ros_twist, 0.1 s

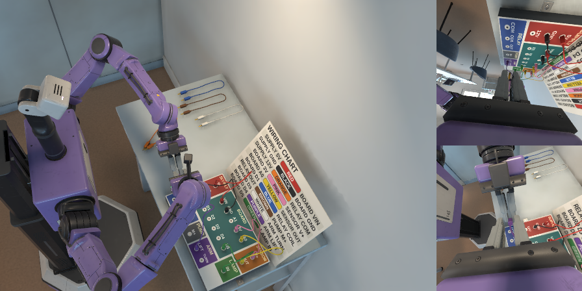R 418 -188 247, 0 71 -71, 100 0 0, 22. L 418 -149 193, 0 -71 -71, 100 0 0, 10. Base. Camera 256 -811 1454, 22 49 -84, 95 -32 6

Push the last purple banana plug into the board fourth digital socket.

right_twist: {linear: {x: 0.007, y: 0.008, z: -0.050}, angular: {x: 0.00, y: 0.00, z: 0.00}}
right_gripper: {position: 0.022}
left_twist: {linear: {x: 0.000, y: 0.000, z: 0.000}, angular: {x: 0.00, y: 0.00, z: 0.00}}
left_gripper: {position: 0.000}
cmd_vel: {linear: {x: 0.000, y: 0.000}, angular: {z: 0.00}}
